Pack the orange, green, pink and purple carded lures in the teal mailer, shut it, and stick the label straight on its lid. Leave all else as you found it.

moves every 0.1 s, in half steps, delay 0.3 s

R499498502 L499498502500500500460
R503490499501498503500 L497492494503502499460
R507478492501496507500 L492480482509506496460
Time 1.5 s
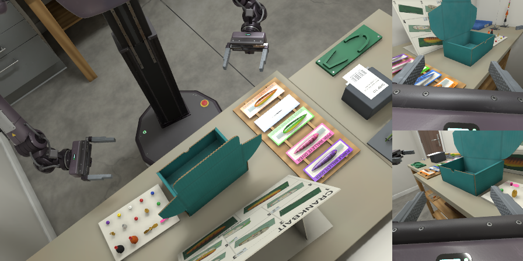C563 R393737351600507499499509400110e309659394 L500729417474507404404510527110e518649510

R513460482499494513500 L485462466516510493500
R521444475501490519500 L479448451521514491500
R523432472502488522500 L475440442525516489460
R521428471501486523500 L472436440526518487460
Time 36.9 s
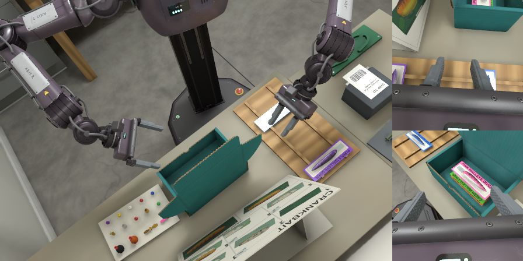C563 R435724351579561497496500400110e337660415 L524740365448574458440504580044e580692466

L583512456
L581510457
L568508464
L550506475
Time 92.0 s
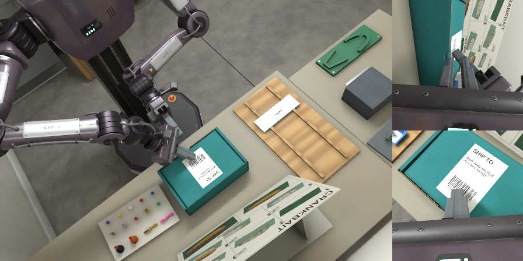C563 R457743349563577489483500401000e344661340 L448738366557521421512402483012e460726472

hold
hold
hold
R503498503
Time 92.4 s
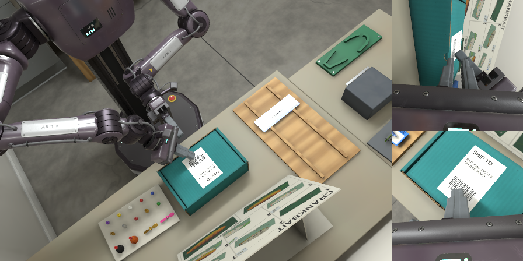C563 R456741349563577489483500401000e344660340 L448738366558521421512402483012e460726472

R504496504
hold
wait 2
R496482504500500500540 L509492510502504496540e509502519
R487464504500500500540 L522484518505508493540e518502541
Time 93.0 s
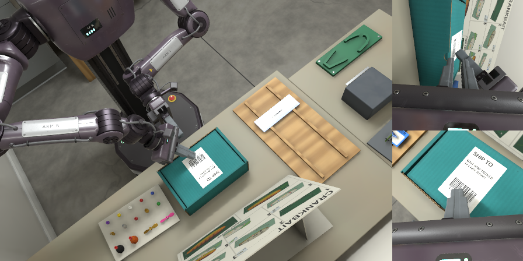C563 R457741349563577489483500401000e344660340 L448738366558521421512402483012e460726472

R467450500500498500540 L537476529506510489540e532496563
R447446491500498500540 L546470537509514486540e541486579
R427452485500500500540 L553468541511518482540e556472587
R416460481500500500540 L556464544511520482531e573450585
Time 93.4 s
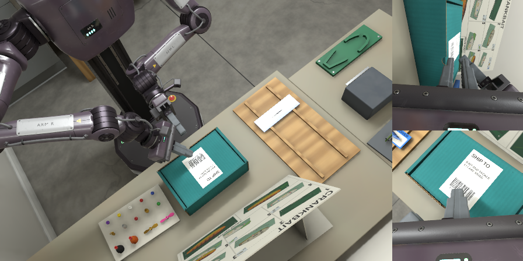C563 R455736349563577490483500401000e342658340 L451735368555521419508402480012e461726476

R415464480500500500532 L557464543511520482500e578428581
R416464481 L557464543512518481500e574414579
R419466481 L553468541511518482500
R426468483 L547472538511516485500
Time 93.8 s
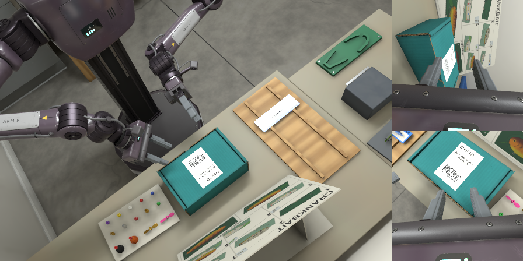C563 R438726345564576490484500401049e324655343 L463728377546522414492404471052e474720495

R443474487 L535478530508512488500
R462482491 L523484520503508492500
R482492495 L514494509
R494498500
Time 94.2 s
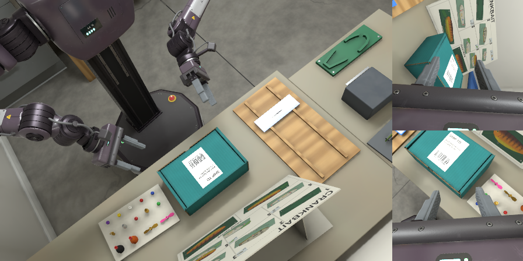C563 R421718341564576490484500401060e304657351 L475721385539524411476409465060e487701512

hold
L497498503
hold
hold
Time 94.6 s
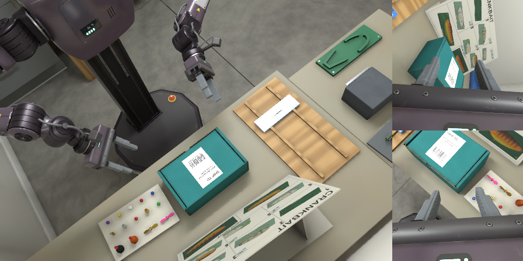C563 R417717340564576490484501401060e299658354 L477720387537524410473410465060e489695517

hold
hold
hold
hold
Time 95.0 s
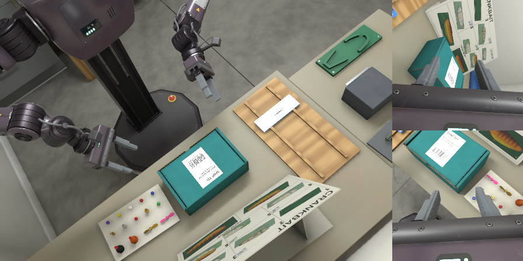C563 R417717340564576490484501401060e299658355 L477720387537524410473410465060e489695517

hold
hold
hold
hold
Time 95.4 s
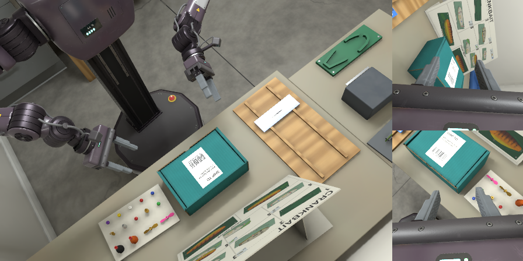C563 R417717340564576490484501401060e299658355 L477720387537524410473410465060e489695517

hold
hold
hold
hold
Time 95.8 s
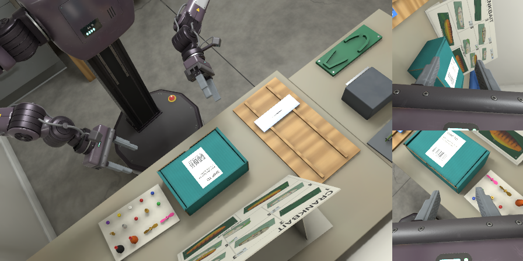C563 R417717340564576490484501401060e299658355 L477720387537524410473410465060e489695517

done
